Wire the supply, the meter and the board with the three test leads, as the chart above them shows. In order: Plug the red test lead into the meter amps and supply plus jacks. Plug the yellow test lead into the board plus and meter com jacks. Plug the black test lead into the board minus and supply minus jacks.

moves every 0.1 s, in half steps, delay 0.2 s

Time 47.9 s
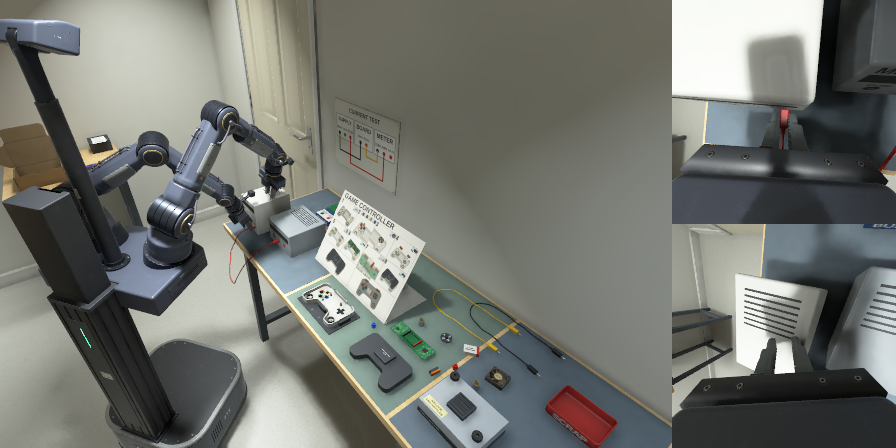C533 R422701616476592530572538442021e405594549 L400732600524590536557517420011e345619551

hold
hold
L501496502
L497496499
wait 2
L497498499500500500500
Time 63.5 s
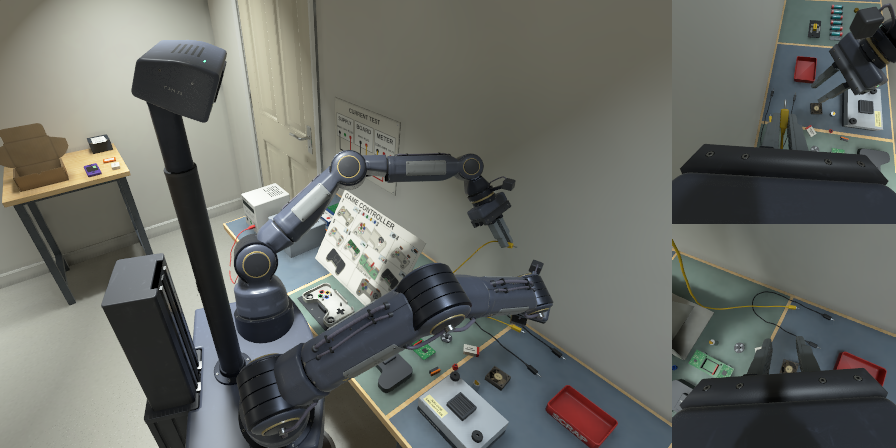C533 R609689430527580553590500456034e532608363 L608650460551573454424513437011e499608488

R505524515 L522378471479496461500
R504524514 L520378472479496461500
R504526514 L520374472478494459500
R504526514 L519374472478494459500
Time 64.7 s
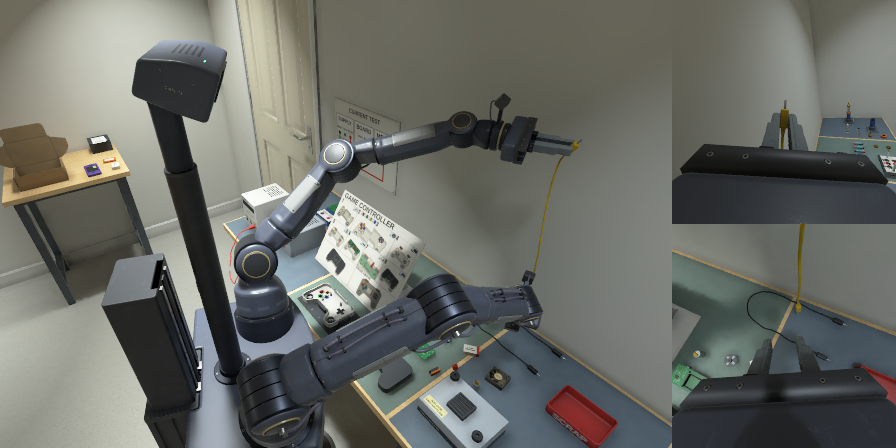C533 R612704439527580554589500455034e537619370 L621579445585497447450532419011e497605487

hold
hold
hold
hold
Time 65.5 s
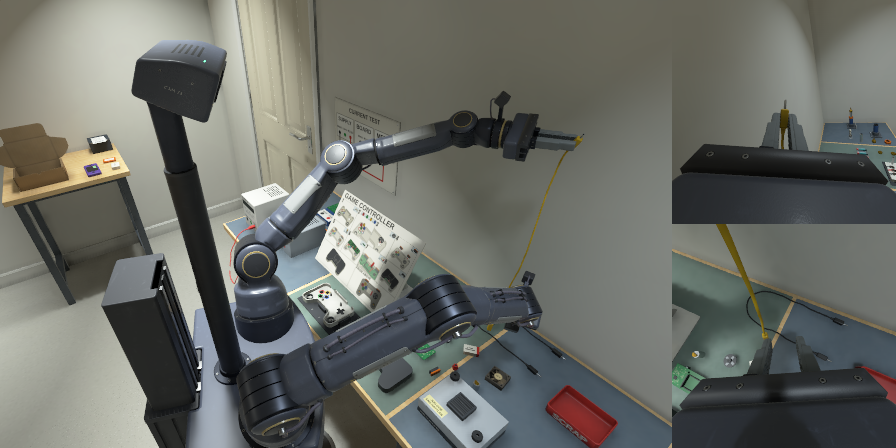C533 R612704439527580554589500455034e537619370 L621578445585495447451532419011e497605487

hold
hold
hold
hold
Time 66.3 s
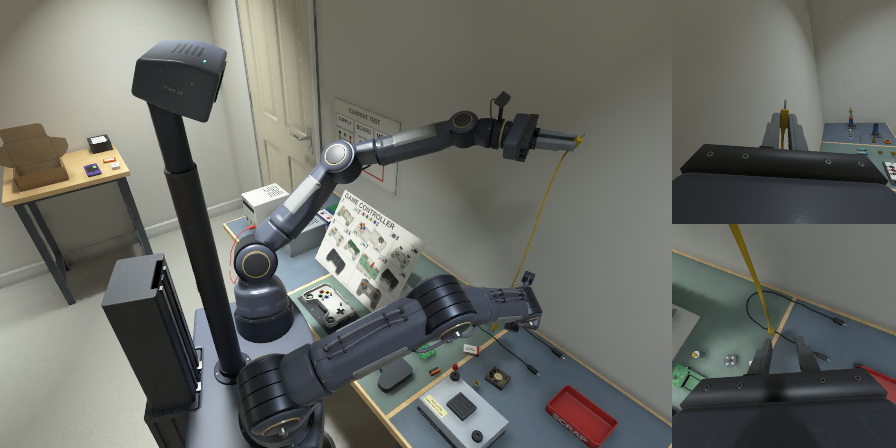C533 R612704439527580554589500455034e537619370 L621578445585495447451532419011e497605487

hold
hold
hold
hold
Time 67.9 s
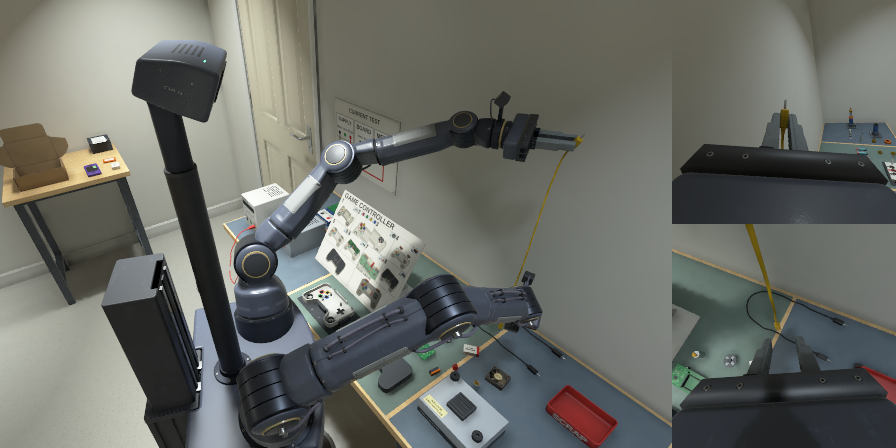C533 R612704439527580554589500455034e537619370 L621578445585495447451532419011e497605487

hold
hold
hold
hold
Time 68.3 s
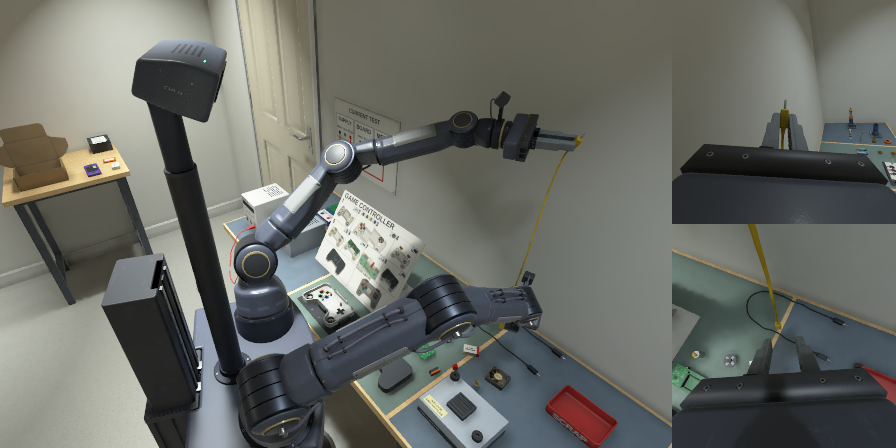C533 R612704439527580554589500455034e537619370 L621578445585495447451532419011e497605487

hold
hold
hold
hold
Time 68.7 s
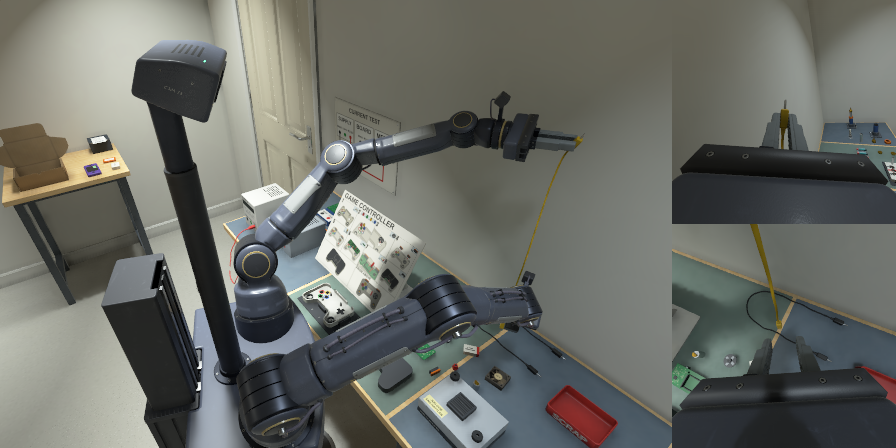C533 R612704439527580554589500455034e537619370 L621578445585495447451532419011e497605487

hold
hold
hold
hold
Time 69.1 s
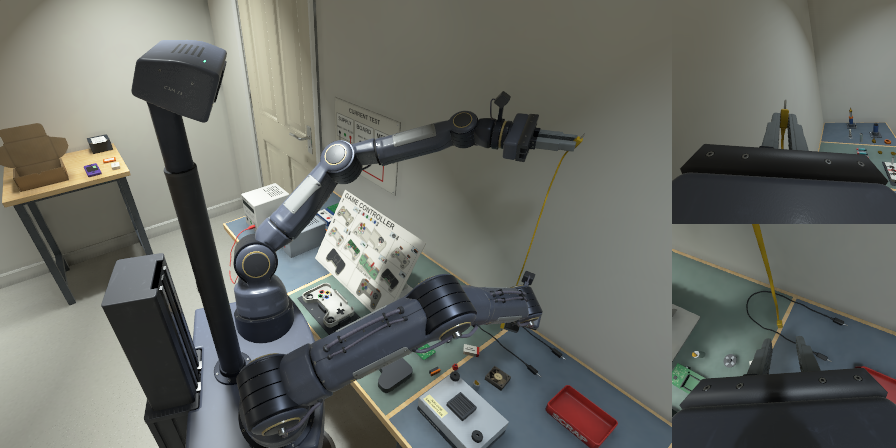C533 R612704439527580554589500455034e537619370 L621578445585495447451532419011e497605487

hold
R500506504
R501518513498500501500
R503540527e507538541
R507558541496502500500e510556552
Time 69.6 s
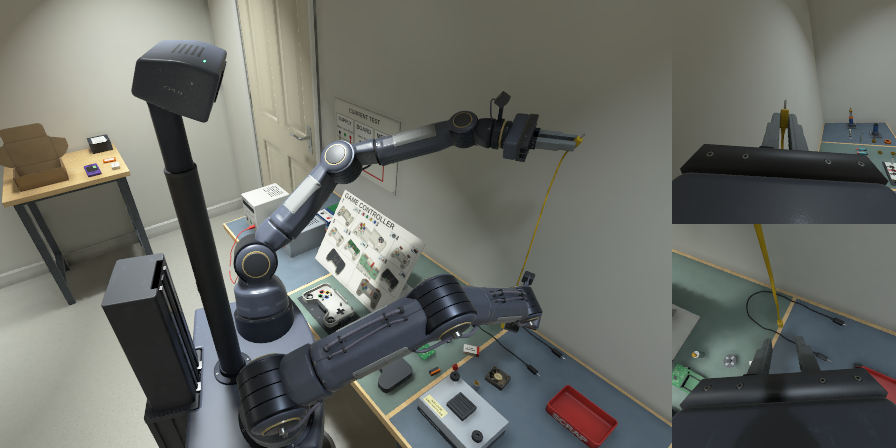C533 R612705440527580554589500455034e538621372 L621578445585495447451532419011e497605487

R509566546e512570554
R512562543
R510554533498500501500
R509540525
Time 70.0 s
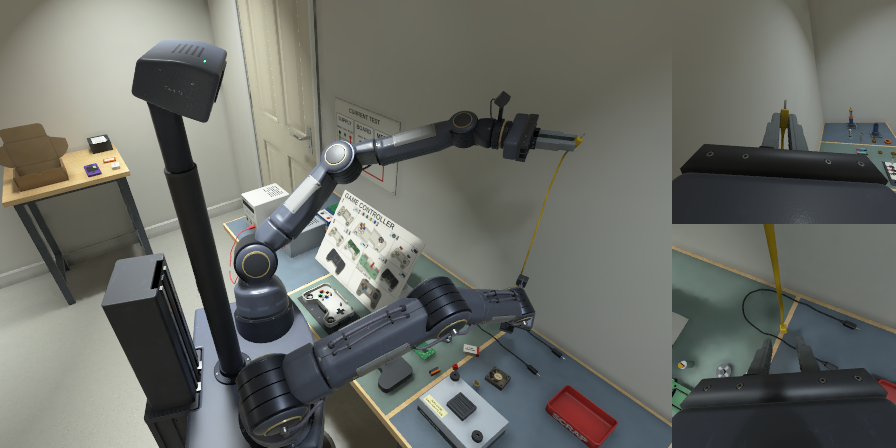C533 R614718448527581552589499454034e540634382 L621578445585495447451532419011e497605487

R506522515
R503512507
hold
R497500499
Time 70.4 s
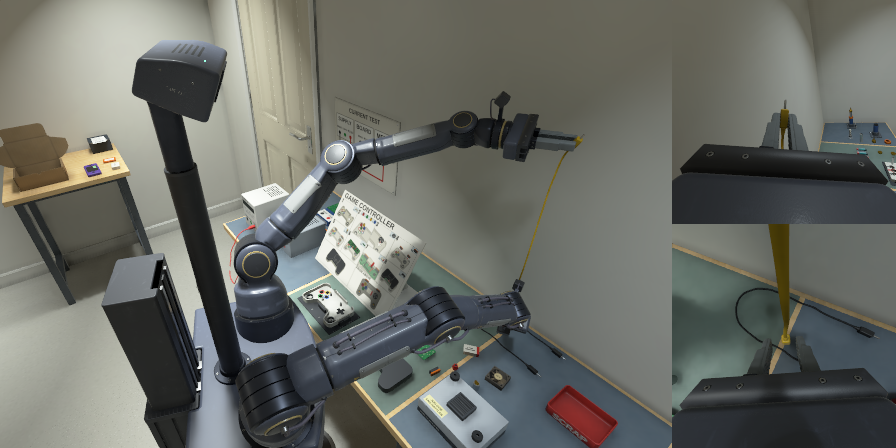C533 R617726453527582551589499454034e540643386 L621578445585495447451532419011e497605487

hold
R497498499500500500466
hold
hold
hold
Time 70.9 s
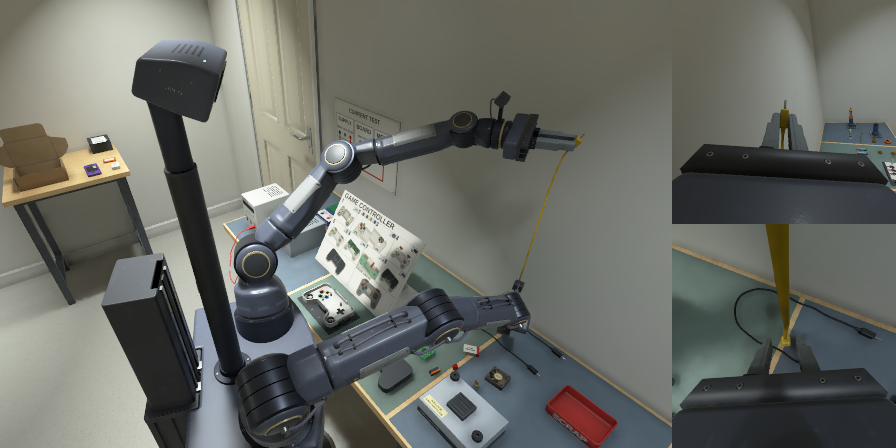C533 R617726453527582551589499454034e540643386 L621578445585495447451532419011e497605487

hold
hold
hold
hold
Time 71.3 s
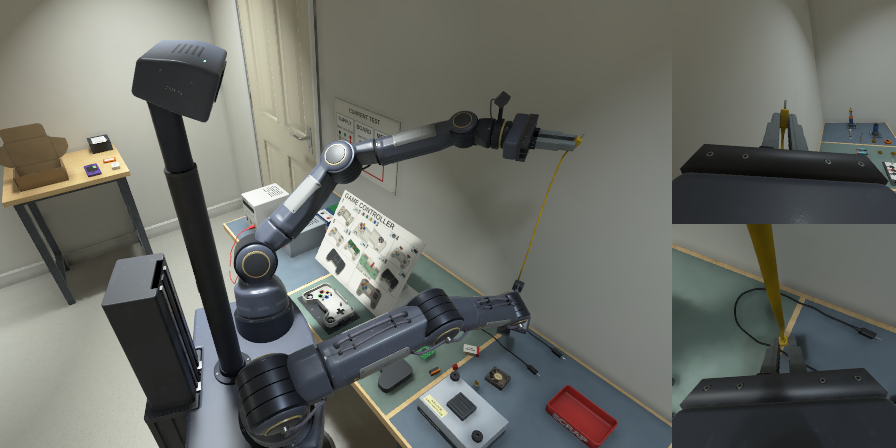C533 R617726453527582551589499454011e540643386 L621578445585495447451532419011e497605487

hold
R497494499 L492502497
R497488499 L487508495499500503500
R497474497 L476520489500500504500
R496464495 L465530485502500506500
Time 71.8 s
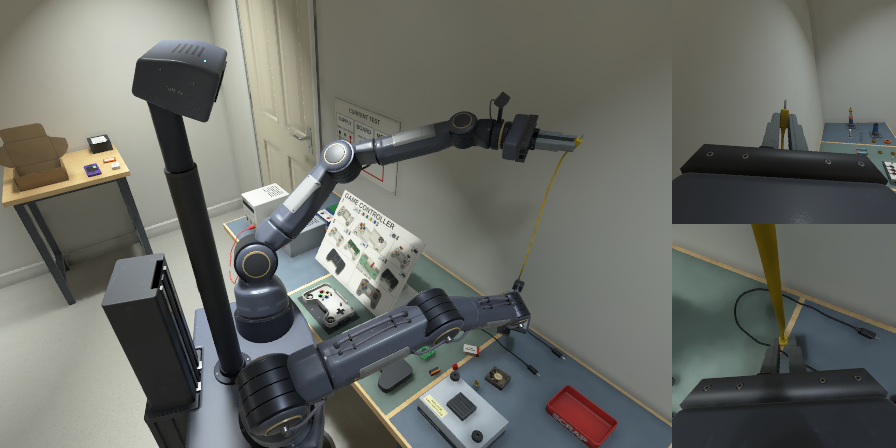C533 R617725453527582551589499454011e540642386 L620579445585496447451532419011e496605488

R495454493500504500500 L453540483501500508500
R492446486500508504500 L445546484502500510500
R483436470497516512500 L434550489502498514500
R476430454495528519500 L423554494502498521500
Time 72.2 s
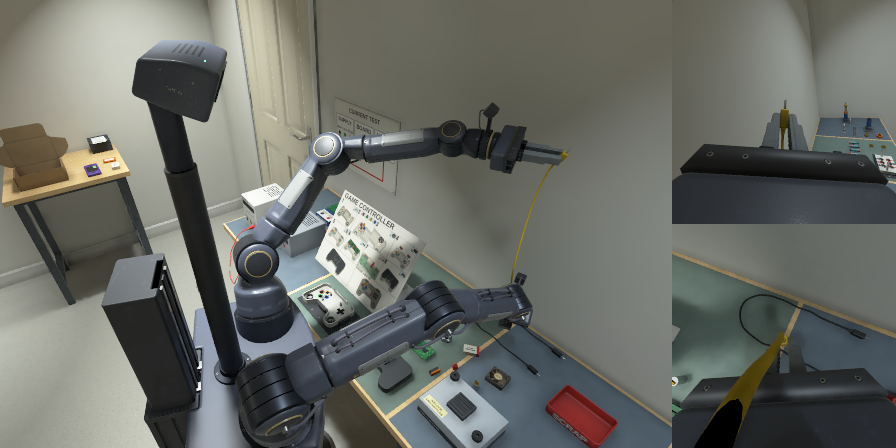C533 R616716452527582550588500452011e539634385 L611587442585501447449530419011e487600495

R467424440492538523500 L413556501504498524500
R463422429490546526500 L408558505506498528500
R461422425490548526500 L407558506506496528500
R460420423489550524500 L405558506506496528500
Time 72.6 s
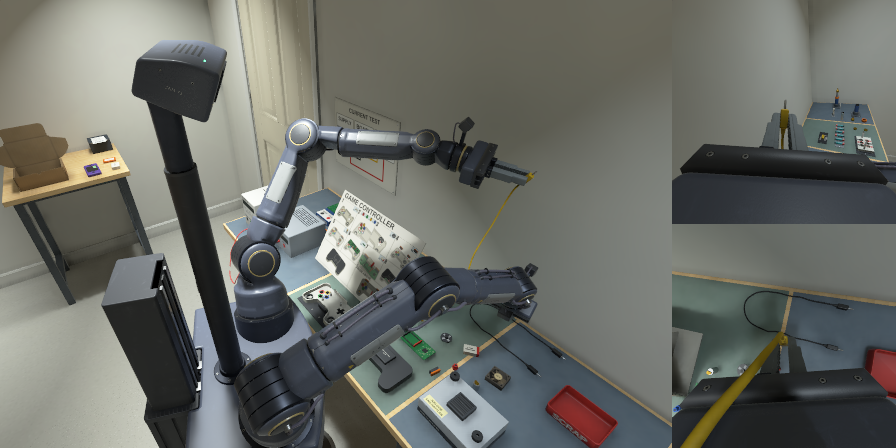C533 R610701440525589539571510431011e532616383 L594599442585516449447523419011e469591497

R460418423488552523500 L404558505506496528500
R460418423487554521500 L402558505504494529500
R460420423488554518500 L402558505506494528500
R460420423487554516500 L405558506506494528500
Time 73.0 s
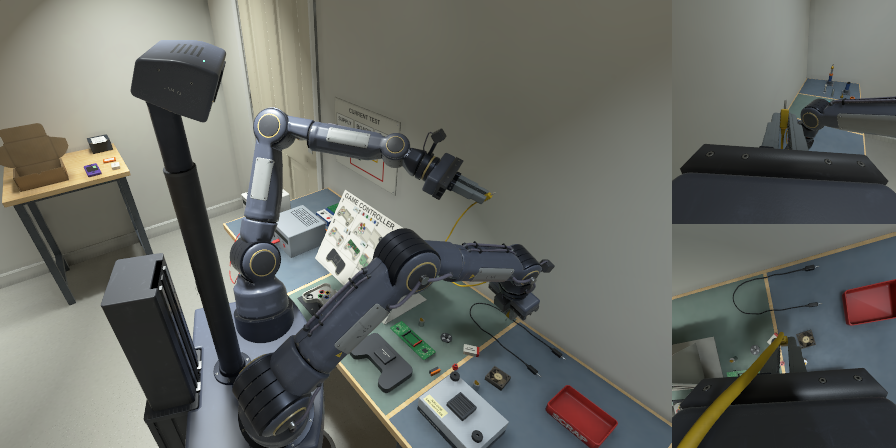C533 R602684425522595523538513409011e521601382 L574612444581535453446515417011e451582492

R463424425487554514500 L409560500505494526500
R464432426486554513500 L414562494505494526500
R466448427485556511500e468480512 L424568481505494526500
R468466431484556509500 L436570469506494524500
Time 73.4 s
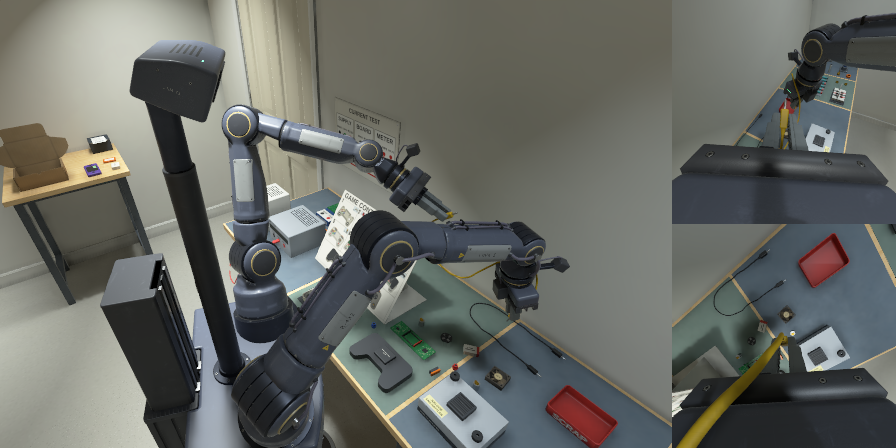C533 R594668409517598506498507400011e511592381 L554625444575551459448507415011e435578483

R470478437483554505500 L447574458505492522500
R473484438484554503500 L451574452504492520500
R473484438483554501500 L452576449505494522500
R473484438482554499500 L453574451505494522500
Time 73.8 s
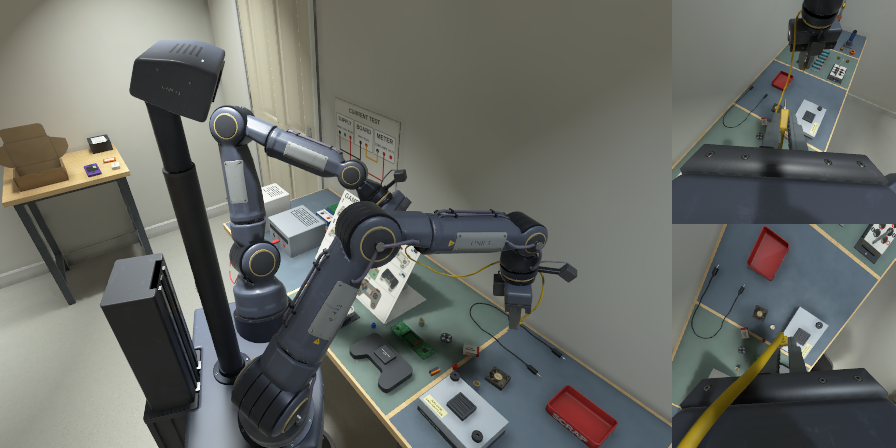C533 R588662395512599489458495409011e506589384 L542641436568565465452502412011e433577482

R471484438481554495500 L453576451505492522500
R471484438482554493500 L450576450504490520500
R471484438481552491500 L453574451506490519500
R473484438481552491500 L453572453506490519500
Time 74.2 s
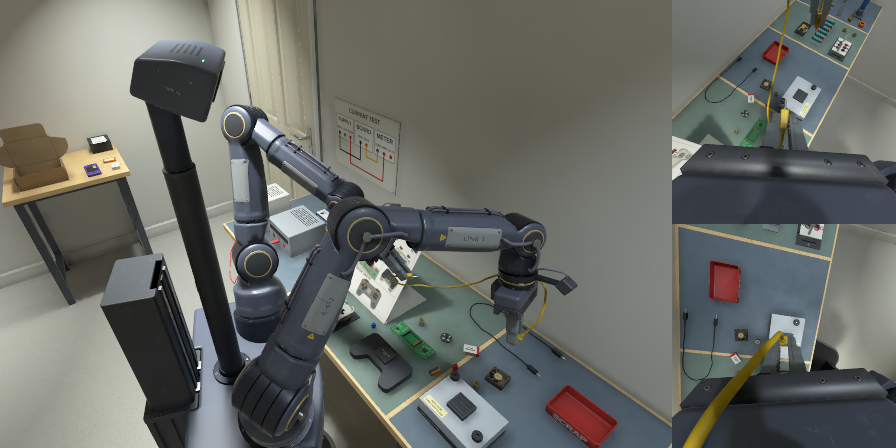C533 R582659382507596472426486434011e502589388 L532658426558576471457499410011e441578484

R471484438479552487500 L453576451507490521500
R471484438478550485500e488512532 L451574452507490521500
R472482440478550484500 L451574452506490519500e588512466
R473482442478548484500 L451572453506490519500
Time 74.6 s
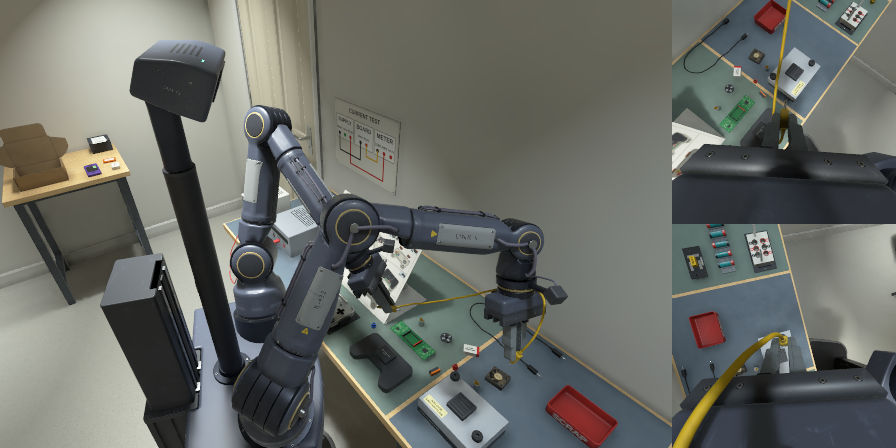C533 R577656369502590456406487469011e498589393 L523674415548585479463498407011e457578480

R474482444479546483500 L453570457506490519500
R479482450485540485500 L454564465506490519500
R487482464495532489500 L458556479505492517500
R497486477504526494500 L466542493505494515500
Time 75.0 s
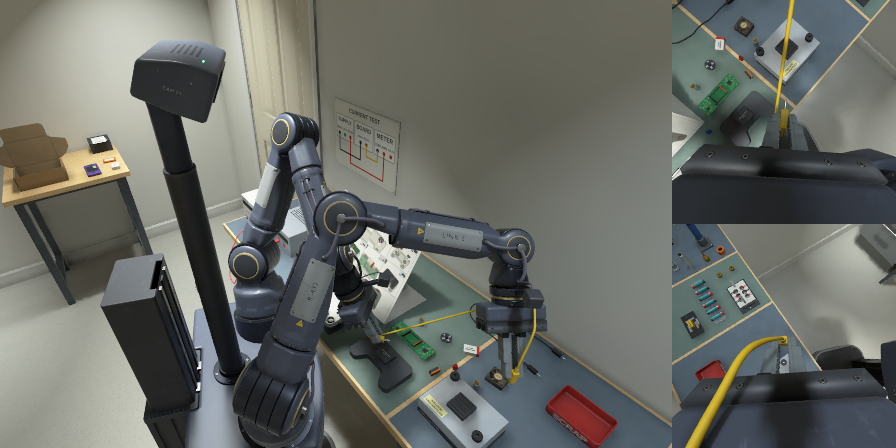C533 R571654358500579439400498497011e494592401 L516686405542589484468498405011e473581469

R502486488
L474526511
hold
hold
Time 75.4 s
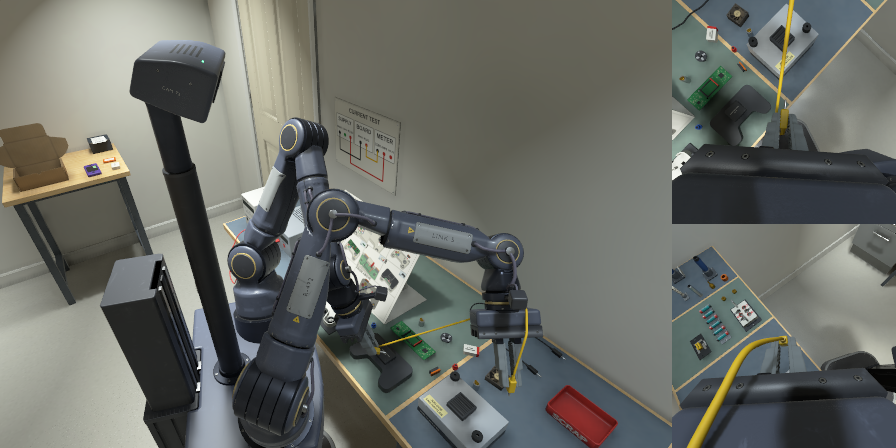C533 R569653355502575434400503501011e492594403 L514688403541590485469498405011e475581466

hold
R502488499521514508500 L475520513
R494490502523510512500 L473514514
R481494506528500520500 L470498517
R468498512532488528500 L469482520
R457502516533476531500 L473466518502498510500
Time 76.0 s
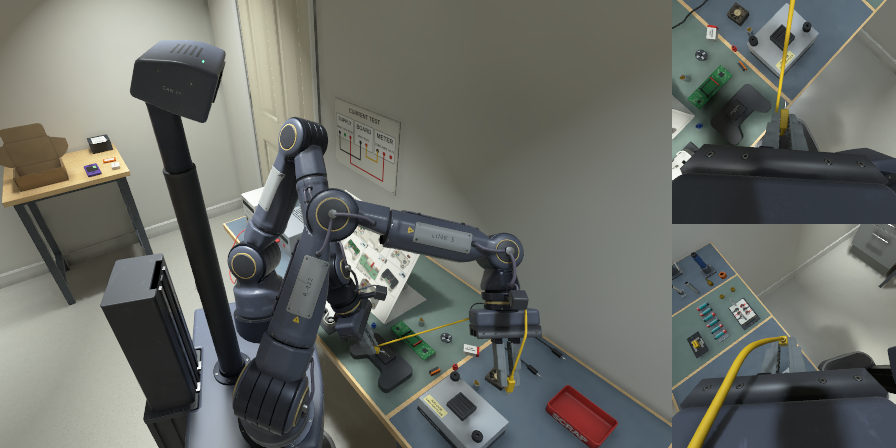C533 R568654356500577436400499498011e491591401 L513687403540590485469498405011e473581468

R447506519532466534500 L479454516501500506500
R443510520529458531500 L486444513
R442510521525454528500 L488442512500502500500
R442510521524454525500 L488444512
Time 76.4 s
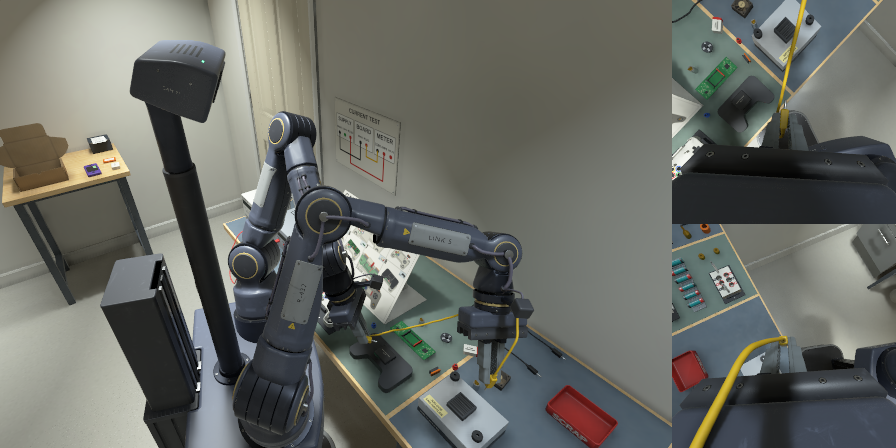C533 R558655359493588452405479475011e485582388 L509679407536592487470498405011e464579475

R442512521523452523500 L488442512
R443512520522452521500 L487444510500502500500
R443510520524452520500 L487442510
R443510520525450517500 L487444510
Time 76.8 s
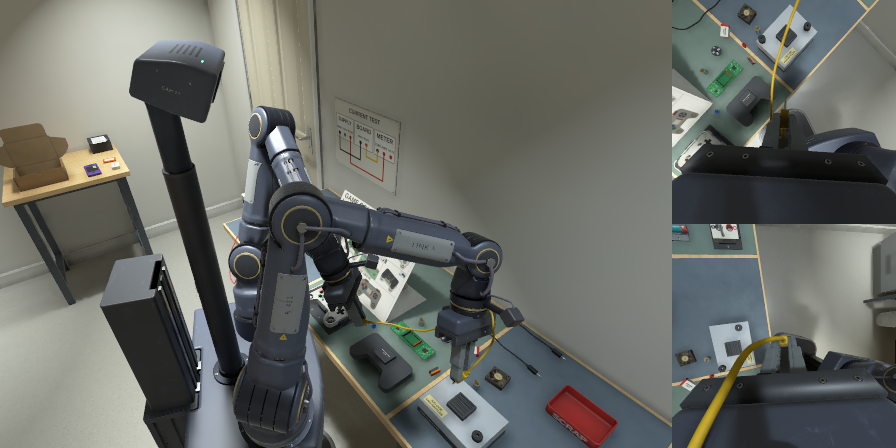C533 R546657363492593465424471441011e477575373 L506667409536592486469498405011e451577479

R441510519524450516500 L485444511499502498500
R443510518523452514500 L485444511
R441510519525450513500 L485442511502502499500
R443508520524452511500 L487446510
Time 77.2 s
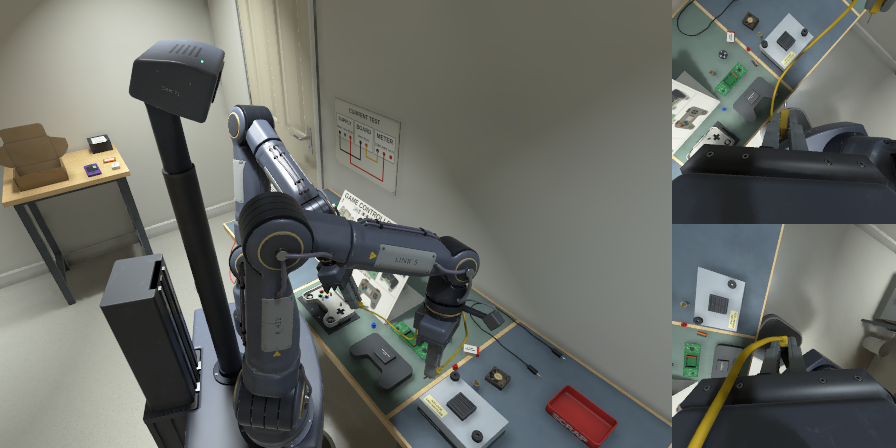C533 R533660368490598481459478411011e471572354 L503654412536592485467498406011e438577481

R445508519526450509500 L487444510500502500500
R451508517525450507500 L488446512
R459508516524450505500 L490448511500502500500
R480508513525450502500 L492452512502502499500
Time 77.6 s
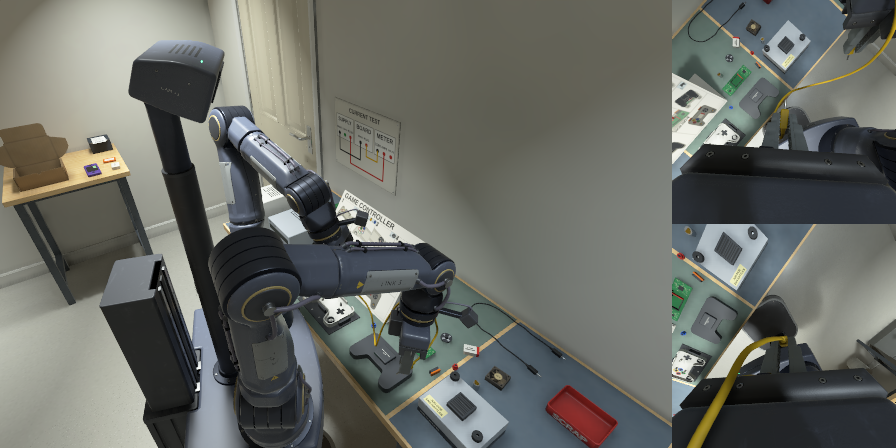C533 R523662372488599493492492401011e470575333 L501643414536592485466498406011e428578481

R500506509525452502500 L494456511
R514504507526450500500 L497458512
R519502505526450495500 L498462512500502500500
R523502503525450493500 L500462511
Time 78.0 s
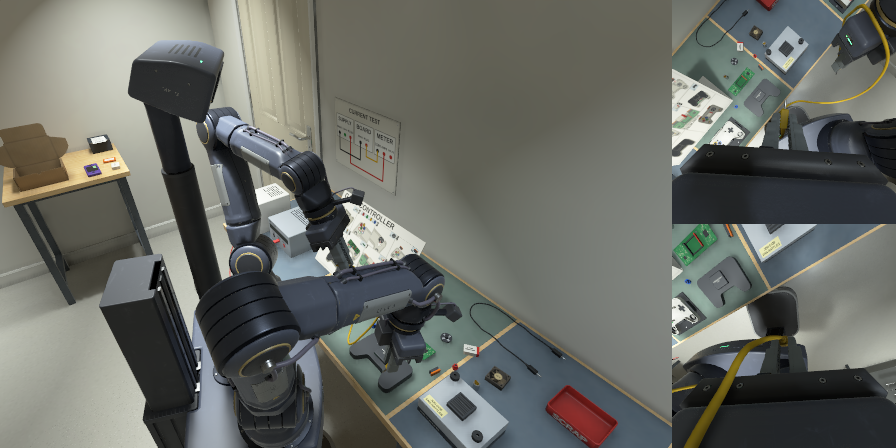C533 R520664374486599509533513406011e470578326 L499632417536592485465499406011e423578481

R523502503525452493500 L500462511
R524502505526450491500 L498462512499502498500
R524500505528450488500e503488538 L498462512
R523500503527452486500 L498462510
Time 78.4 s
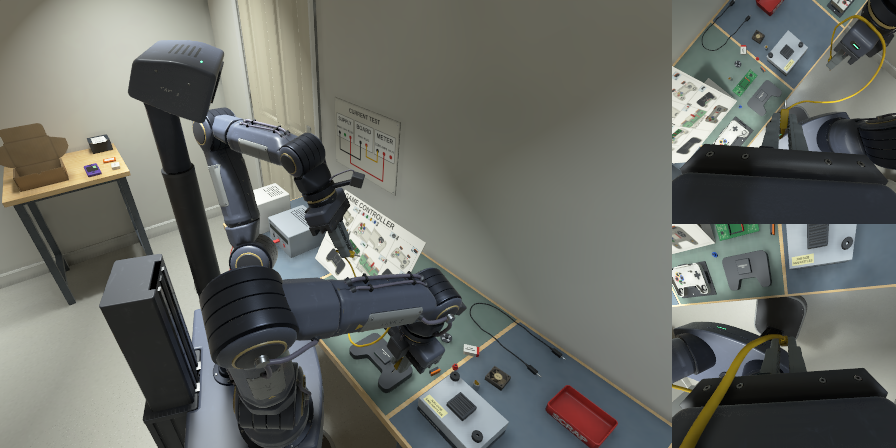C533 R526664375485596523564527428011e470576330 L500624419536592484464498407011e421579481

R523502503526450484500 L498460512502502499500
R523502503527452482500 L498462512
R524502505527452482500 L498460512
R523502503526454480500 L498460510500502500500
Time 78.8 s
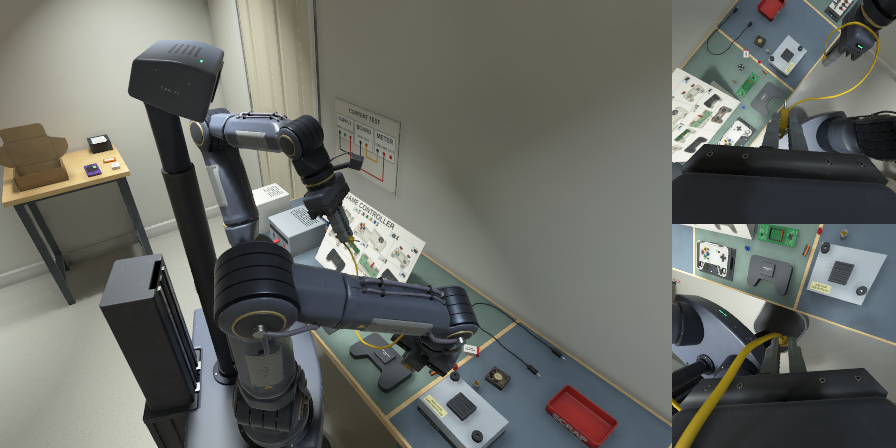C533 R531665376485592536587530461011e473574338 L500616421537592484462499407011e420579481

R523500503527454477500 L498462512
R523500503526454475500 L498464510
R523500503526456475500 L498462510499502498500
R520500502525462476500 L500464509
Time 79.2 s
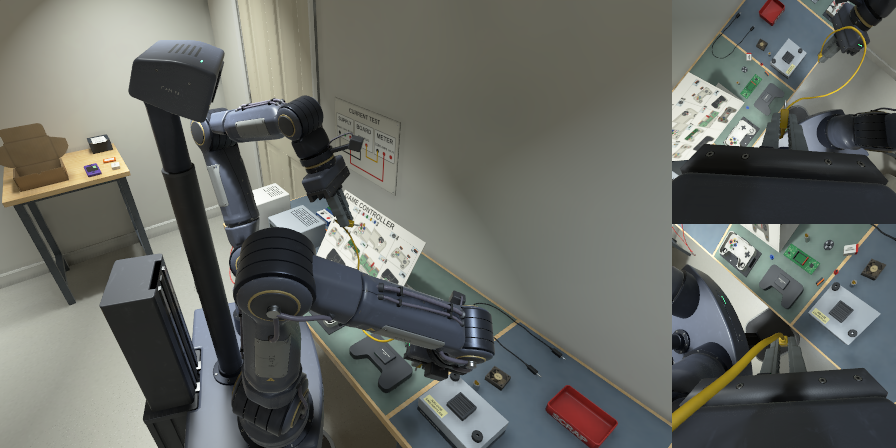C533 R536665376484587548598521494011e479574342 L500609423536592484461499408011e421579481

R516500502523466477500 L498468510
R512500502516476482500 L498480505
R505498502509486490500 L497488503502500499500
L496494502
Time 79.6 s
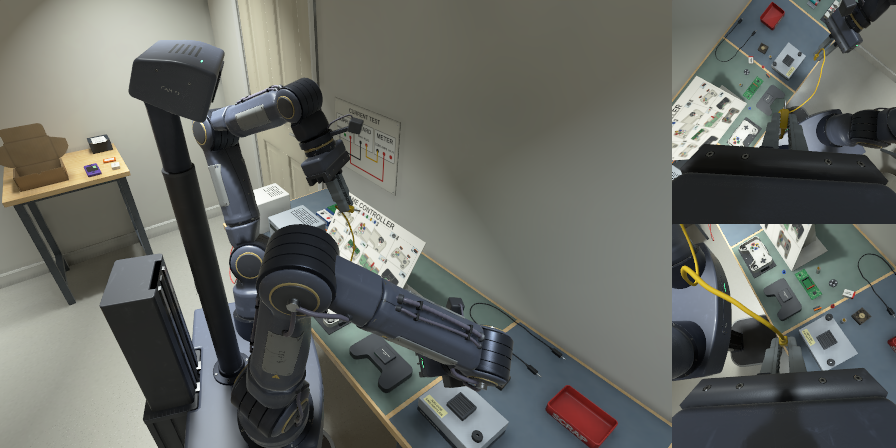C533 R540666377484580558597502524011e484575344 L500601425537591483461499408011e422578481

hold
R497500499
hold
hold
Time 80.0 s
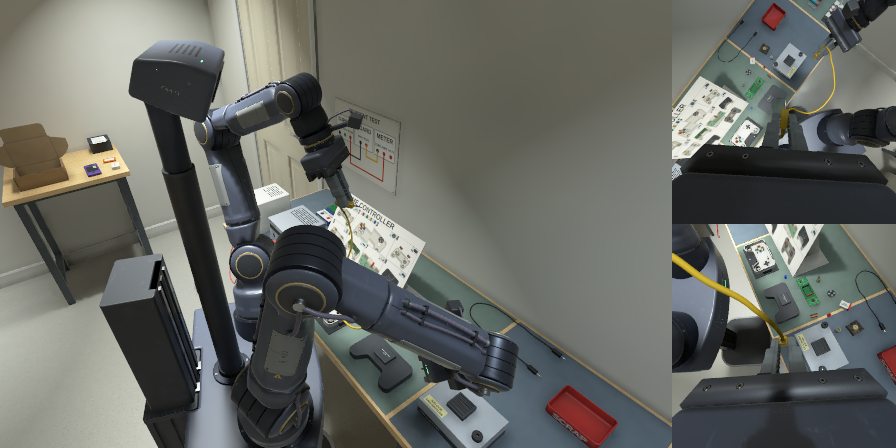C533 R541665377484579559596500526011e485576344 L500601426537591484461500408011e423578481

hold
hold
hold
L498498501
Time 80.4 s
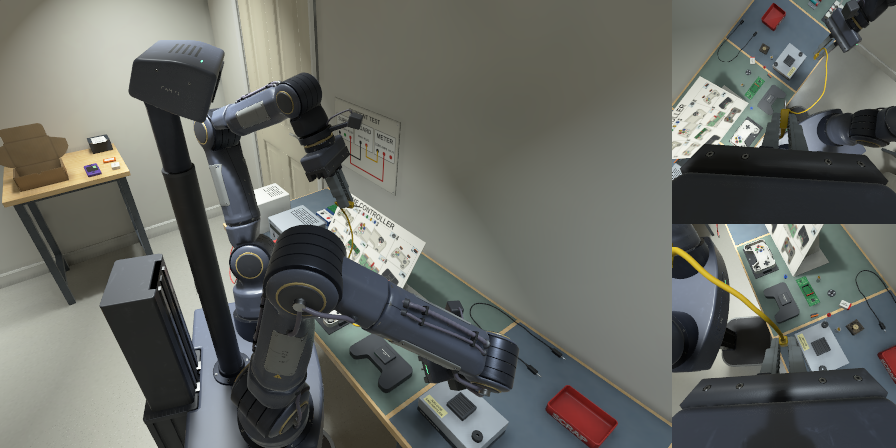C533 R541666377484579559597500526011e485576344 L500601426537591484461500408011e423578481

hold
hold
L498500501
hold
